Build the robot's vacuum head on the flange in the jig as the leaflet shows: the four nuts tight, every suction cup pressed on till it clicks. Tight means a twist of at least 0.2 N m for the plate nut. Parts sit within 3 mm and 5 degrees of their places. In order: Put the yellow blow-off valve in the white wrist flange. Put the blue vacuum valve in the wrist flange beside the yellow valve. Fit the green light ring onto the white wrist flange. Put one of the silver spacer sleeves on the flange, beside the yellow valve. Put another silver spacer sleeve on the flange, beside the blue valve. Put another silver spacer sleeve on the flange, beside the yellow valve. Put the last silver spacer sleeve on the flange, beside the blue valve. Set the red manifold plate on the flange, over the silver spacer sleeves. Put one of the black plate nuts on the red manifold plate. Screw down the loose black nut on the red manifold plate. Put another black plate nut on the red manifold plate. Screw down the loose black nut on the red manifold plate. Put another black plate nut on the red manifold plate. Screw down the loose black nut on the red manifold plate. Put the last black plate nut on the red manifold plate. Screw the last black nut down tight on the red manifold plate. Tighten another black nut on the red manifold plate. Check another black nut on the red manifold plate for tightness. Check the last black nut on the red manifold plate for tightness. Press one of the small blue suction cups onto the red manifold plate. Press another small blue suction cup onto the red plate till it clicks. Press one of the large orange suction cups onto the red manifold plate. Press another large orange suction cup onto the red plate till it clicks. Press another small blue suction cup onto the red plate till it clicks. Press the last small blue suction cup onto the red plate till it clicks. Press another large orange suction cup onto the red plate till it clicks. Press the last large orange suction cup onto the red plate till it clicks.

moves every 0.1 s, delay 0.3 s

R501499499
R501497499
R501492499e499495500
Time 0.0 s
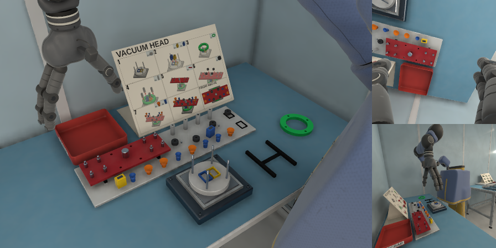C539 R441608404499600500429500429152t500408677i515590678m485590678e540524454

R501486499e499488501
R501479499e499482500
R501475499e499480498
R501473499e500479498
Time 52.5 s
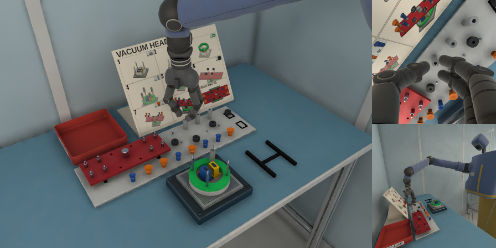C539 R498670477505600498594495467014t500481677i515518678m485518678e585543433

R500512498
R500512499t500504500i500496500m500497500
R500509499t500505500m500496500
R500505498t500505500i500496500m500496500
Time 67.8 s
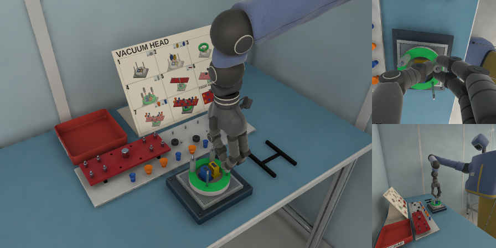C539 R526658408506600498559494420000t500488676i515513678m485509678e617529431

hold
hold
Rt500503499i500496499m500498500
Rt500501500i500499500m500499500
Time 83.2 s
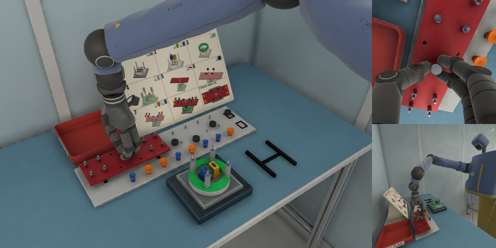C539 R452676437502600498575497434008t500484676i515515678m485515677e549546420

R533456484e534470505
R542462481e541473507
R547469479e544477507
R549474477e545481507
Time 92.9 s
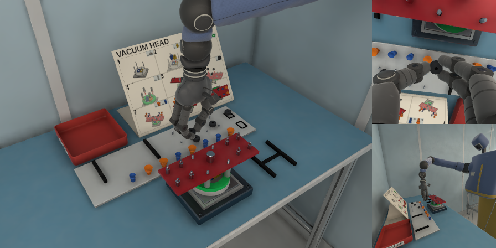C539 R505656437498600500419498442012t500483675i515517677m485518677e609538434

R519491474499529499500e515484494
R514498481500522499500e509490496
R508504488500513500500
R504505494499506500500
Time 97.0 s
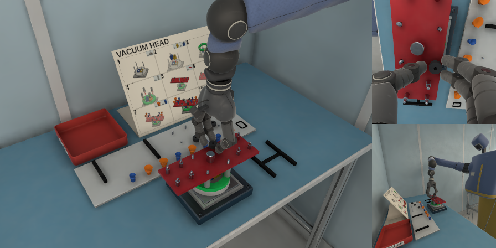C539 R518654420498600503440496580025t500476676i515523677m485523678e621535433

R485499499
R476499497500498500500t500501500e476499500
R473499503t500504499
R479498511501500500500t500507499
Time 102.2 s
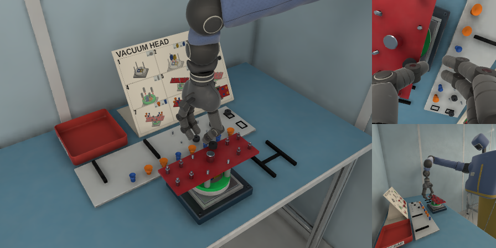C539 R511654430500600500425500566022t500480675i515524678m485525678e614534433

R492499478t500493502e491499500
R480499481e479498500
R472498489e474500501
R473498501e477502501
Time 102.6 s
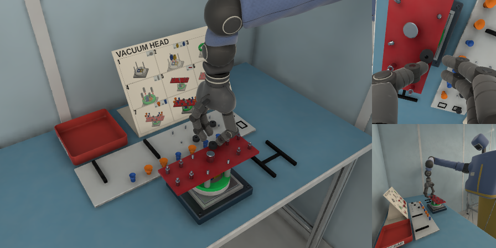C539 R519654426500600500425499566025t500477676i515524678m485525678e621535433

R479499511t500507499e485503501
R493499518t500508498e498503501
R507499521t500508498
R519499516
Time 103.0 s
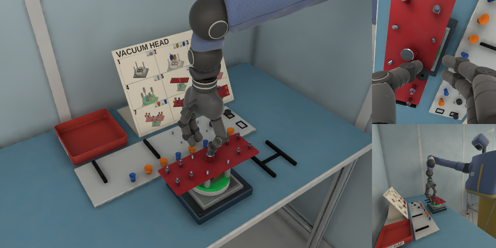C539 R510654422500600500425500566035t500467678i515524678m485525678e611534433

R526499507
R524499495t500497501
R518499486t500495502e517500499
R505499480t500495502e503499499
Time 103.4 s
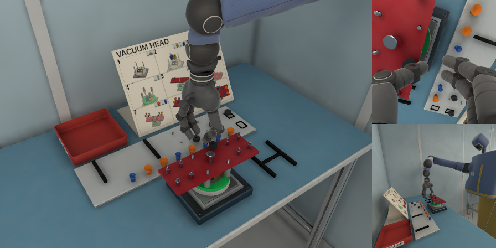C539 R511654430500600500425500566023t500479675i515524678m485525678e614534433

R492499478t500494502e491501501
R479499481e478500501
R472499490
R473498501t500504499
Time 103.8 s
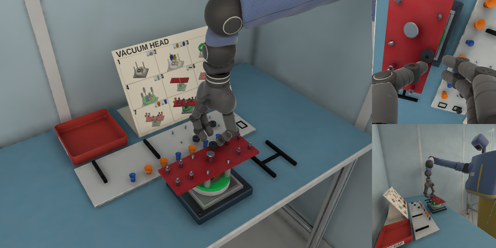C539 R519654426500600500425499566026t500476676i515524678m485525678e621534433

R480498512t500507498
R493498519t500508498
R507499521t500509498
R520499517t500507498
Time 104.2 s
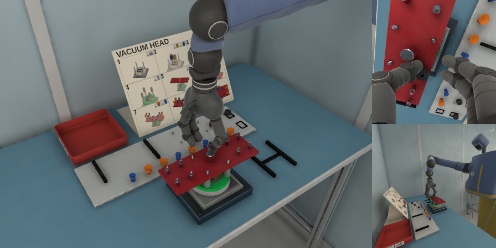C539 R510654421500600500425500566035t500467678i515524678m485525678e611534433

R526500508e525501500
R524499496t500497501e522499499
R518498486t500496501
R505498479t500493502
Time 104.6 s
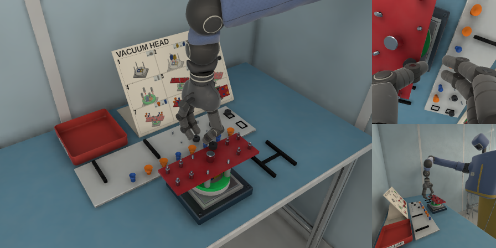C539 R511654430500600500425500566022t500479675i515524678m485525678e614535433

R495499478t500495501
R492500484t500496501
hold
Rt500501500
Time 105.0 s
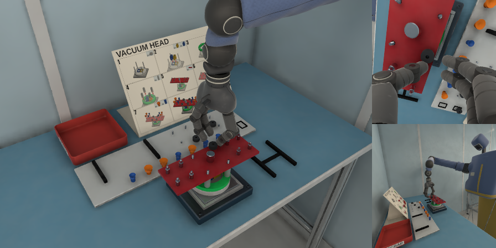C539 R519654426500600500425499566026t500476676i515524678m485525678e621534433

hold
R501498498500498500500t500501500i500498501m500497501
R504499496501487502500t500506498i500497499m500497499
R507499495502474504500t500515495i500490497m500490497e520500499
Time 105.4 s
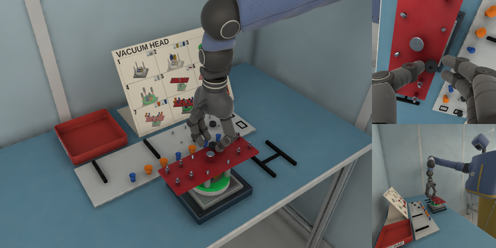C539 R517654422500600500425500566030t500472677i515524678m485525678e619534433

R506499496502466504500t500522492i500484495m500485495e517498498
R502499499501463502500t500516494i500488496e508496498
R500500500500469500500t500508498i500490497m500495499
R499500499500478500500t500505499i500487497m500497500
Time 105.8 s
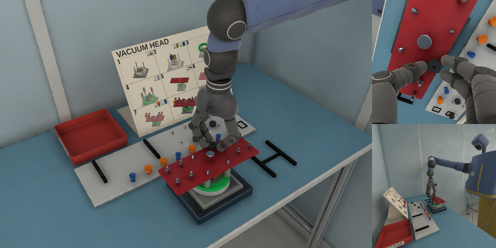C539 R519655421497600501413497550019t500479675i515520677m485520677e623534433

R500500498500488500500t500513495i500482494m500492498
R500500498t500516493i500480493m500490496
Rt500518493i500479492m500488496
hold
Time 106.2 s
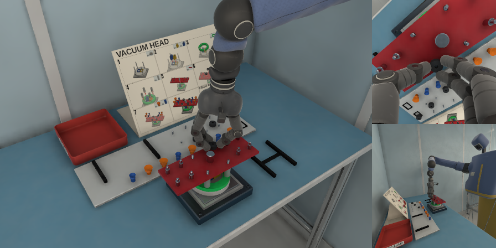C539 R519654422495600501400495507012t500483674i515520677m485514676e625532432

Ri500478492
R500500498500503500500t500517492
R500500497500514499500i500478491
R500501497500527499500e499505502
R500501497500533500500
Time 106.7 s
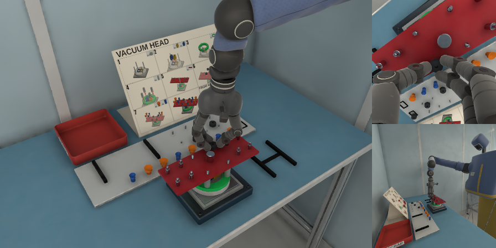C539 R519654422495600500400495503010t500484674i515520678m485513676e625532432

R500500497500534500500
R499500497500534500500e497506502
R499501497500535499500
R499500497500535499500
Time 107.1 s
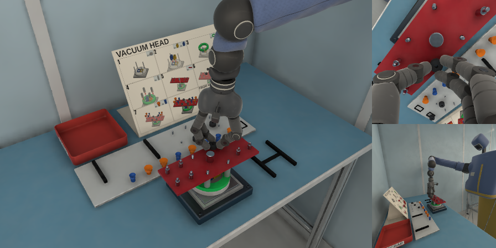C539 R519654421495600502406495534009t500484674i515520678m485512676e625533432

R498500497501532500500m500492496e496506502
R498501498501521500500
hold
hold
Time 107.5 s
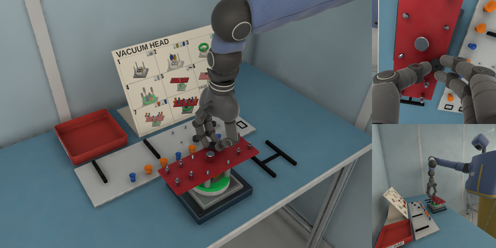C539 R519654421497600503434495575009t500484674i515520678m485511676e623535433

hold
R499500500500499500500t500509497i500488496m500497499
R499499502500493500500t500501500i500499500m500500501
R499499502500479500500t500499500i500501500m500502500e503498499
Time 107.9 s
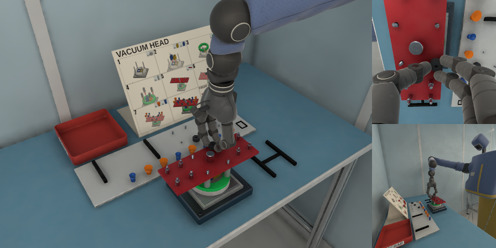C539 R519654420497600504448495585009t500484674i515520678m485511675e622535433

R498499501500465500500t500498500i500503500m500503500
R498499500500457500500t500499499m500504500
R499499499500454500500e504497499
R499499498500459501500i500499500
